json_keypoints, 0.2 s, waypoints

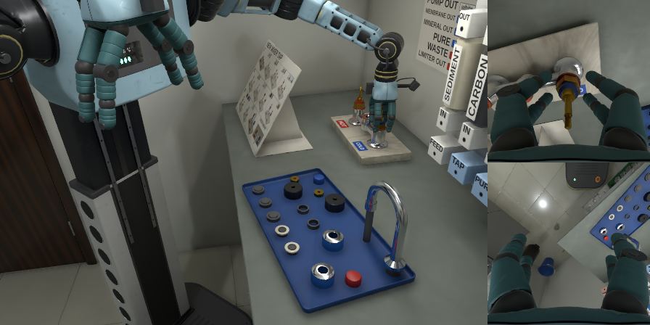R 366 -186 445, 0 0 -100, 0 100 0, 112, tips 19 -66 131, 19 66 131, -19 66 131, -19 -66 131. L 399 579 101, 0 0 -100, 49 -87 0, 45, tips 19 31 131, 19 -30 131, -19 -32 131, -19 30 131. Base. Camera 717 -435 586, -56 66 -51, 79 61 -7
{"right": {"points": [366.2, -186.2, 564.6, 366.0, -252.1, 444.6, 366.0, -120.4, 444.5], "thumb": [18.6, -65.9, 131.2], "index": [18.6, 65.7, 131.2], "middle": [-18.6, 65.7, 131.2], "ring": [-18.6, -65.7, 131.2]}, "left": {"points": [399.3, 578.6, 221.4, 415.5, 551.0, 101.3, 383.5, 607.3, 101.5], "thumb": [18.7, 30.6, 130.9], "index": [18.6, -30.4, 130.9], "middle": [-18.6, -32.3, 131.0], "ring": [-18.6, 30.1, 131.0]}, "base": [0.0, 0.0, 0.000]}

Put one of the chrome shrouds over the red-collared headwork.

{"right": {"points": [365.9, -186.7, 564.6, 365.9, -252.5, 444.5, 365.8, -120.8, 444.6]}, "left": {"points": [398.9, 579.2, 244.3, 414.9, 551.1, 124.3, 382.0, 607.2, 124.3], "thumb": [18.0, 30.9, 130.9], "index": [18.6, -31.1, 130.7], "middle": [-18.6, -30.0, 131.1], "ring": [-18.6, 30.4, 131.0]}, "base": [0.2, 0.1, 0.000]}
